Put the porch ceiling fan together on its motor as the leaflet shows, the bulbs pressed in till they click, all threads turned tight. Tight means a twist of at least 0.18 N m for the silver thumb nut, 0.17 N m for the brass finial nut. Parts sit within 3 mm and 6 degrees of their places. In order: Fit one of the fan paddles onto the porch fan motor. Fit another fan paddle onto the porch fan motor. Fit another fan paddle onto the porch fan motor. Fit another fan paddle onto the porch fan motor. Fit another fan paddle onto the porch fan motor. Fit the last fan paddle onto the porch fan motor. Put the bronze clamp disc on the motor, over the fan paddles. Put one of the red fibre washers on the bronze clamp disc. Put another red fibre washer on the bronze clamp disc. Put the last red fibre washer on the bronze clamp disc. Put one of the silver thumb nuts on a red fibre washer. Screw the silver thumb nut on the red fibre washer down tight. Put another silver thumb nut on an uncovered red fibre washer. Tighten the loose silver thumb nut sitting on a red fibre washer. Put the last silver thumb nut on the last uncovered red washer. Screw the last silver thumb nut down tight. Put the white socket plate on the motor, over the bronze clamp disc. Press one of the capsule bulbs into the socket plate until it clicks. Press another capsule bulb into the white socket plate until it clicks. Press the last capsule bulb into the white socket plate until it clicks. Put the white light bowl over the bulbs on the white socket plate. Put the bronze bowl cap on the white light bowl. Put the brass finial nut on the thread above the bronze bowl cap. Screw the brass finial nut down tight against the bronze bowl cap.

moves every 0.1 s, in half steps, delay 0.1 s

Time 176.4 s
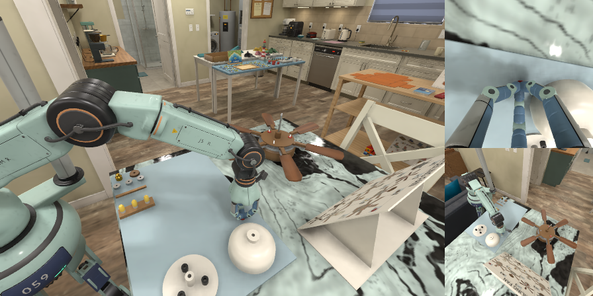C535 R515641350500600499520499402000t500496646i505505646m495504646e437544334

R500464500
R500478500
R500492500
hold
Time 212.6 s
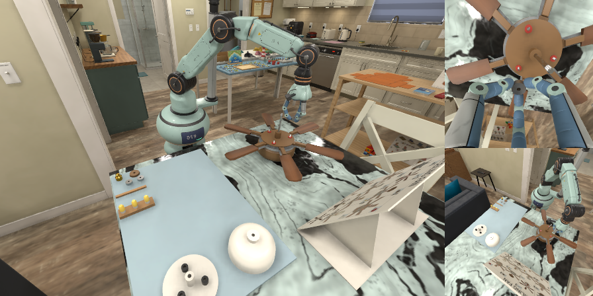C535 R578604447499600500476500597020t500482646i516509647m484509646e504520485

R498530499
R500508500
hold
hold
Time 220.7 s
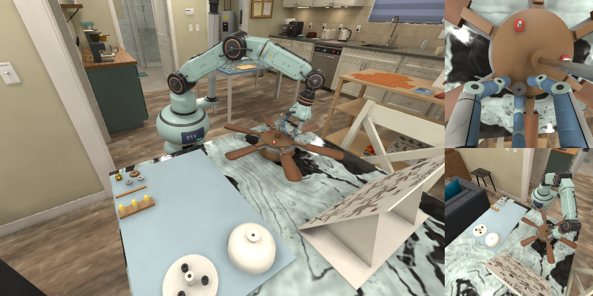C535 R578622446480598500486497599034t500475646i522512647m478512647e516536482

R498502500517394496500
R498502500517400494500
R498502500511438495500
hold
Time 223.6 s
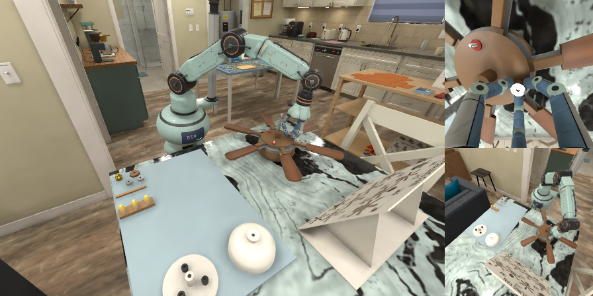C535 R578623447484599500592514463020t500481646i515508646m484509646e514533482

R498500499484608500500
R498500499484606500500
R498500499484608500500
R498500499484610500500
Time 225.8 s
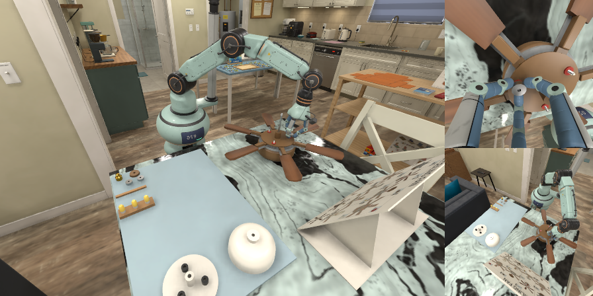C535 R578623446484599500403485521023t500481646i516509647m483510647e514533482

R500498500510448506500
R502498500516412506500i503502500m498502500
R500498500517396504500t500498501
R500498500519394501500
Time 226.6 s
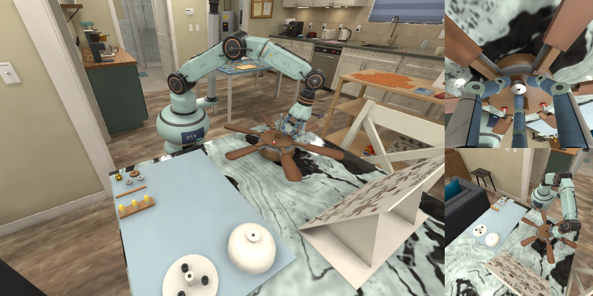C535 R578622446480598500448489415033t500475647i521512647m479512647e516536482

R500500500521392501500
R500500500521394501500
R500500500521394501500
R500500500521394501500
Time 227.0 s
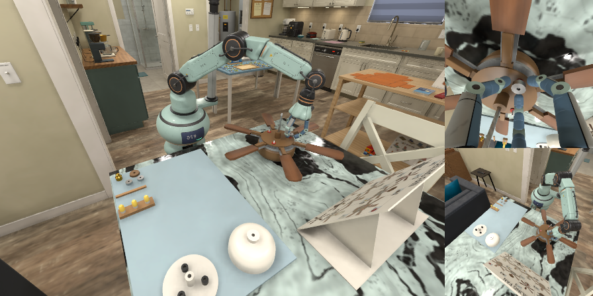C535 R578622446480598500527505404033t500475647i522512647m479512647e516536482

R500500500521394501500
R500500500521394501500
R500500500521392501500
R500500500521392501500
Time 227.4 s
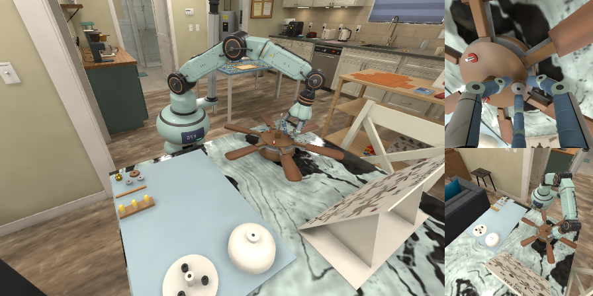C535 R578622446480598500587518455033t500475647i522512647m479512647e516536482

R500500500521394501500
R500500500521394501500
R500500500521392501500
R500500500521392501500
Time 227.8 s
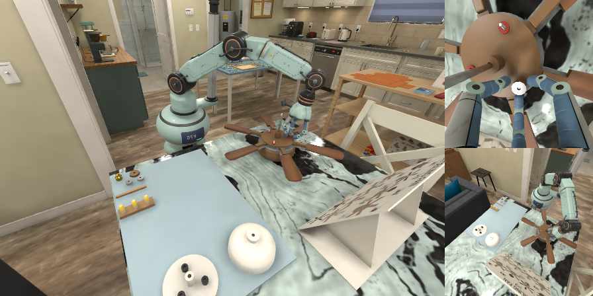C535 R578622446480598500592519536033t500475647i522512647m479512647e516536482

R500500500521394501500
R500500500521394501500
R500500500521392501500
R500500500520392499500
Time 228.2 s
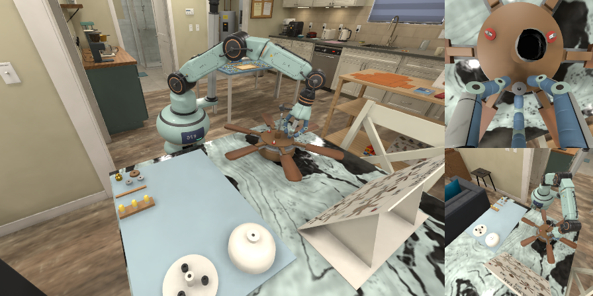C535 R578622446480598500536508593033t500475647i522512647m479512647e516536482

R500502500520394499500
R498502500520394499500
R500502500519394495500
R500502500516400492500
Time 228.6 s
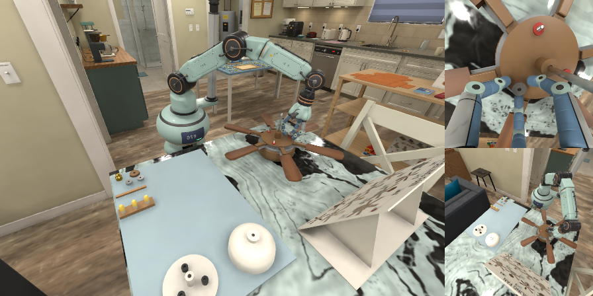C535 R578623446480598500457492590033t500475647i522512647m479512647e516535482

R498500500511438495500
R500500500504478499500
hold
hold
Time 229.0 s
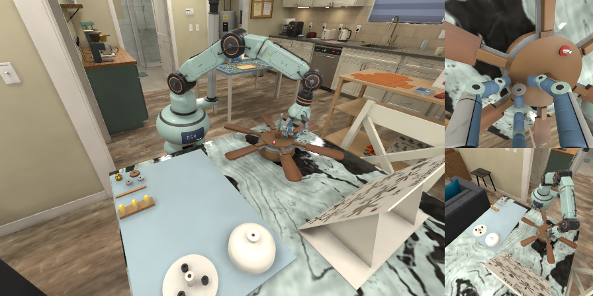C535 R578623446484599500420487558033t500475647i522512647m479512647e514533482

R498500500500502500500t500506500i495497500m504498500
R498500500500506500500
R500500500498516499500t500506500i495497500m504498500
R500500500496528499500i495497500m505497500
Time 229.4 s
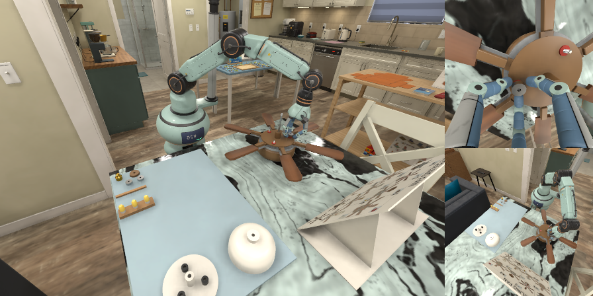C535 R578623446484599500421487560027t500480647i519511647m481511647e514533482

R500500500492552500500t500500499
R500500500488578501500t500504498i495498498m503498498
R500500500485596500500t500508497i491496495m507495496
R500500500484604500500t500511496i488495493m510493494
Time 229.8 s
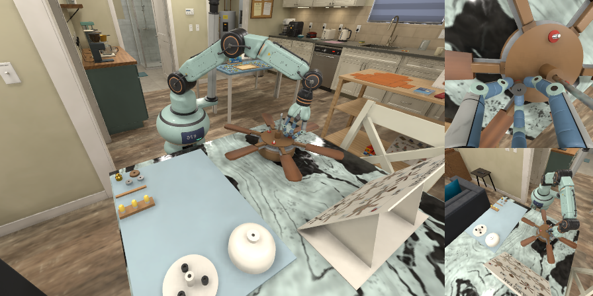C535 R578623446484599500450492586022t500480647i517508648m484510647e514533482

R500500500484608500500
R502500500484608500500m510492495
R500498500484608500500m509492495
R500498500484608500500t500509496
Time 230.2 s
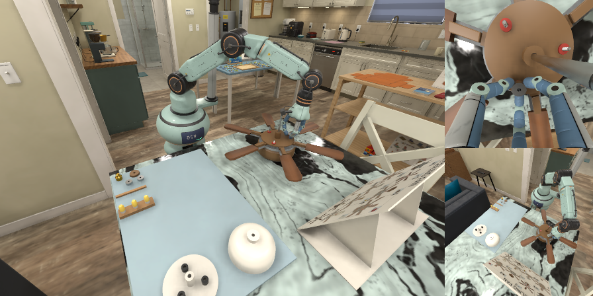C535 R578623446484599500527505596020t500482647i516508646m484510646e514533482

R500498500484608500500
R500498498484608500500
R500498498484608500500
R500498498484608500500
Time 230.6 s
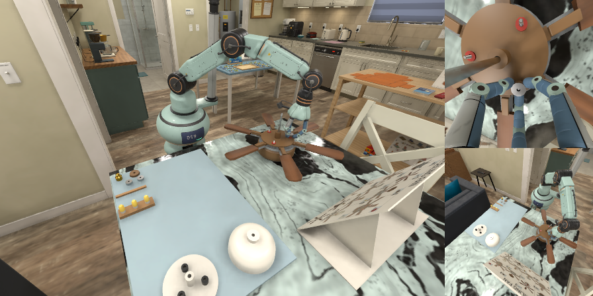C535 R578623446484599500589514544020t500482647i516508646m484510646e514533482

R500498498484608500500
R500498498484608500500
R500498498484608500500
R500498498484608500500i490496496m509492495
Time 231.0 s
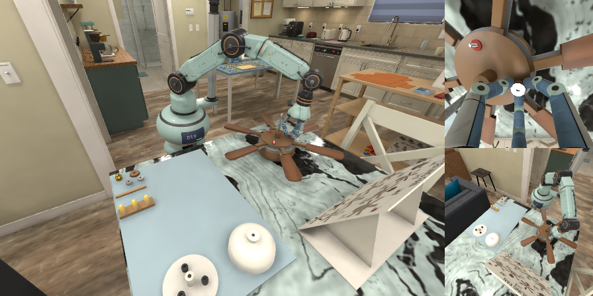C535 R578623447484599500592515463020t500482647i515508646m484510646e514533482

R500498498484606500500
R498500499484608500500
R498500499484608500500
R498498499484606500500
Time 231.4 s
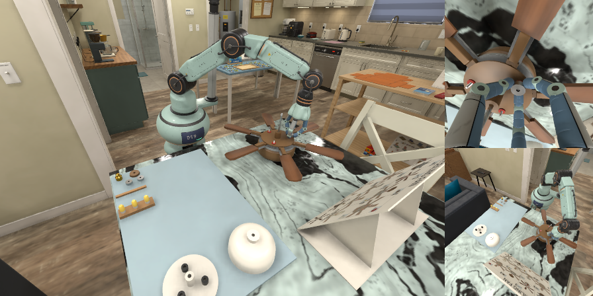C535 R578623446485599500535506407020t500482647i515508645m483509646e514533482

R498500499484608500500
R498500499484608500500
R498500499484608500500
R498500500484608502500
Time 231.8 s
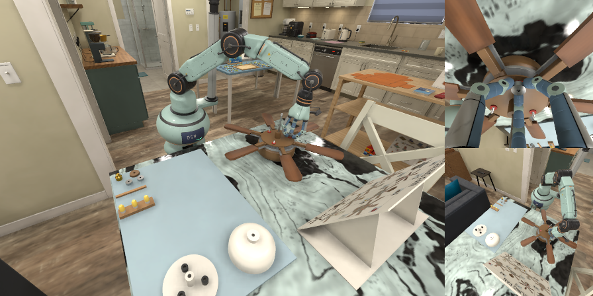C535 R578623446485599500456493410020t500482647i515508646m483509647e514533482

R498500500484608502500
R498500500484608500500
R498500500484608500500
R498500500485602500500
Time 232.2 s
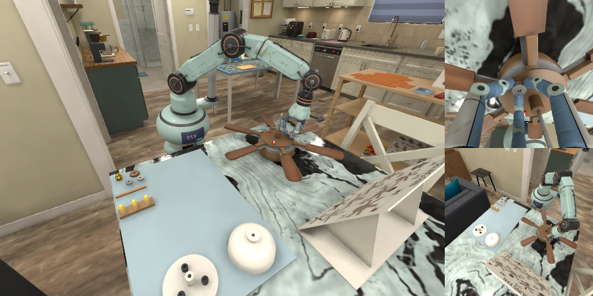C535 R578623446485599500405485472020t500483646i515509646m483509647e514533482

R498500500490562501500
R498500500496520501500
R498500500500504502500
hold
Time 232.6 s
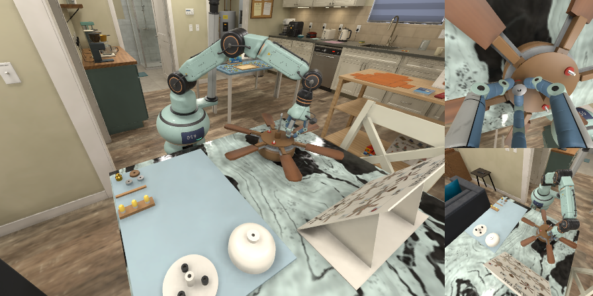C535 R578623446485599500403485521020t500483646i516509646m483509646e514533482

hold
Rt500506498i492496497m508494496
R500500500500496500500t500502499i497499499m503498499
R500500500500492502500t500499500i501501500m499501500
R500498500503482503500t500497500i503501500m497501500
